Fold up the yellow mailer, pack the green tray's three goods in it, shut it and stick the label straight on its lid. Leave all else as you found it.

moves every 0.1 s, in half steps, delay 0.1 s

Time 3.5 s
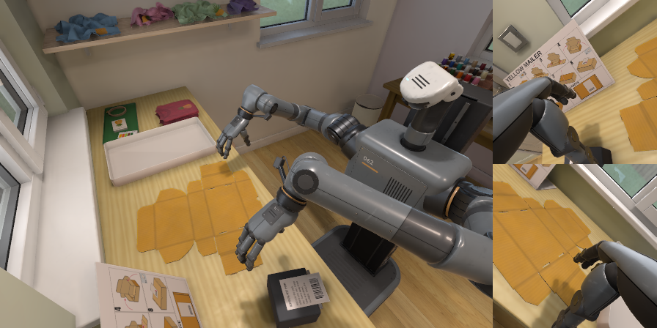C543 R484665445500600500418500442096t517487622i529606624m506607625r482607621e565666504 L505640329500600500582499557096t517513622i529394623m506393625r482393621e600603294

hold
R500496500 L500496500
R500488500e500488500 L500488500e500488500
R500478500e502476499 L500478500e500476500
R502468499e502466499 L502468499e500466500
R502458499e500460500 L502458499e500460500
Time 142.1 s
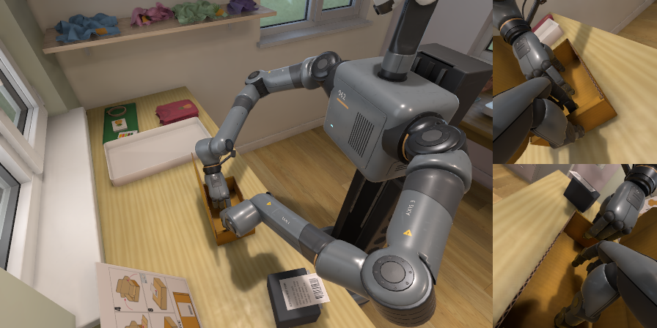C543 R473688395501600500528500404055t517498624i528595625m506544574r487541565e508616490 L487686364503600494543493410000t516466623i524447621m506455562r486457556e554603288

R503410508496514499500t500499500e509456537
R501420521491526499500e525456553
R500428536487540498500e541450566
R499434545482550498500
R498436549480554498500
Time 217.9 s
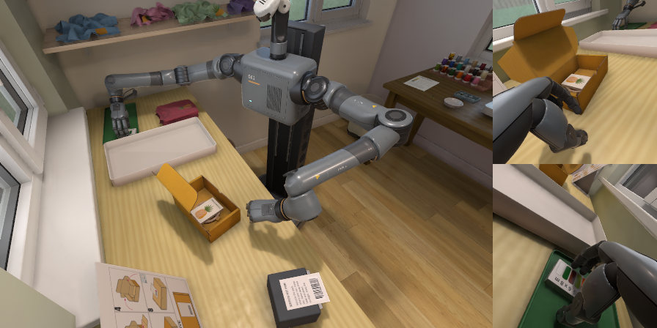C543 R338688518501600490520490402070t517504624i528590625m506590624r484590621e415638560 L505676377493590543600507501015t517476624i525431625m506456575r487460567e602610401

R501508496511500502500
R501506496511500502500
R501504497509502501500
hold
R500500500500500500500
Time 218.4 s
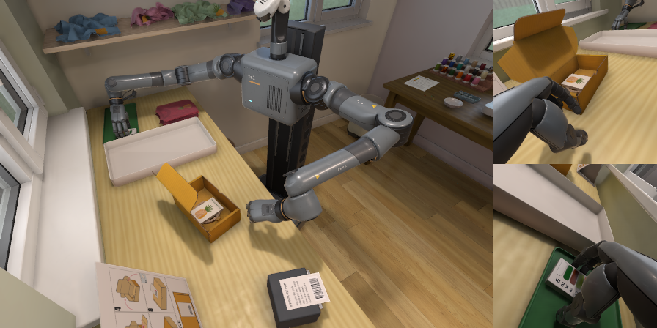C543 R338690517499600500519500402071t517503624i528590625m506590624r484590621e415638561 L505676377493590543600507501015t517476624i525431625m506456575r487460567e602610401

hold
Rt500503500i500498500m500497500r500497500
Rt500505500i500496500m500495500r500495500
Ri500496500m500495500r500495500
Rt500505500i500496500m500495500r500495500
Rt500504500i500496500m500495500r500495500
Rt500504500i500495500m500495500r500495500
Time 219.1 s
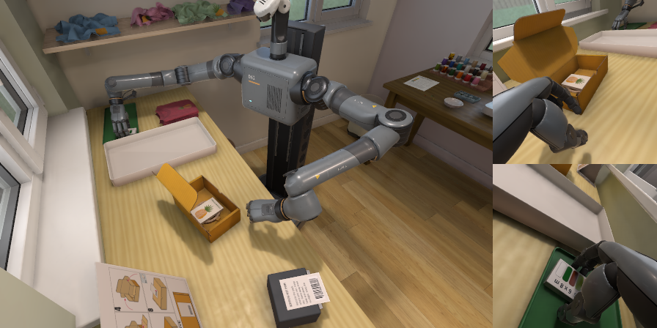C543 R338690517499600499519499402062t517507624i527586625m506585624r484585621e415638561 L505676377493590543600507501015t517476624i525431625m506456575r487460567e602610401

Rt500504500i500495500m500495500r500495500
Rt500504500i500495500m500495500r500495500
Rt500504500i500495500m500495500r500495500
Rt500504500i500495500m500495500r500495500
Rt500499500i500495500m500500501r500495500
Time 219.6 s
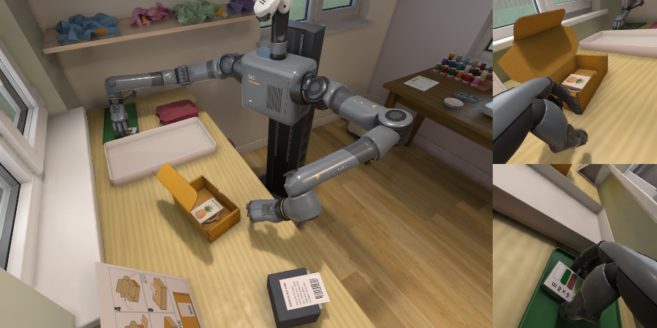C543 R338690517499600499519499402050t517512624i526579625m506577624r485577621e415638561 L505676377493590543600507501015t517476624i525431625m506456575r487460567e602610401

Ri500498500m500501500r500495500
Rt500505500m500499500r500499500
Rt500511499i500498499m500497499
Rt500510499i500496499r500498500
Rt500509499i500495499m500497499
Rr500497499
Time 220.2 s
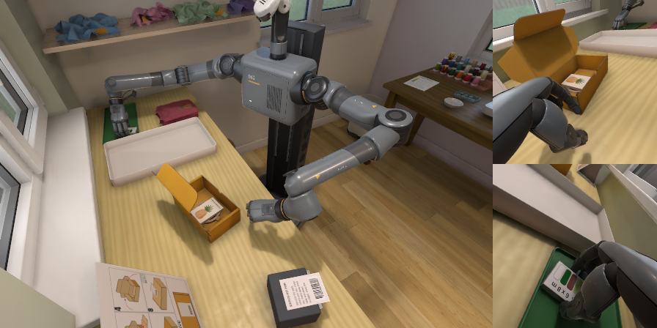C543 R338690517499600499519499402047t517513623i526576624m506575624r485574621e415638561 L505676377493590543600507501015t517476624i525431625m506456575r487460567e602610401

Rr500497499
hold
Rr500498500
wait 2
R501496502
R501492502
R500482500
R500468500
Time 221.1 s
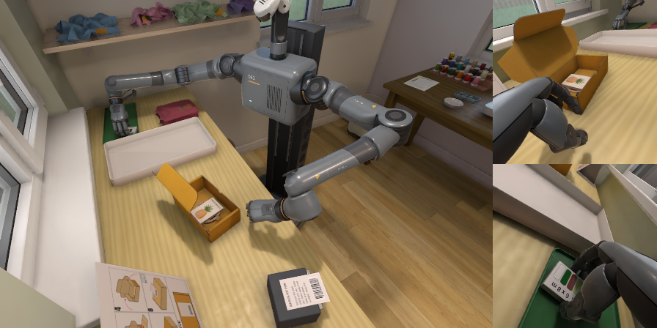C543 R338689518499600499519499402047t517513623i526576624m506575624r485574621e416638561 L505676377493590543600507501015t517476624i525431625m506456575r487460567e602610401

R500442500
R502420499
R507416491
R514426480
R534448452500496500500e504484518
